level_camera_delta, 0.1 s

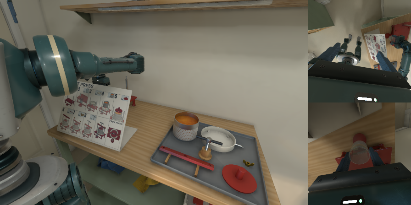R -332 383 856, 1 100 0, -87 0 49, 55. L -630 -31 643, 0 100 0, 81 0 59, 110. Base. Camera 522, 1 45 89, 100 -2 0

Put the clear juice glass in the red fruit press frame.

R501505500500500500497 L500500500
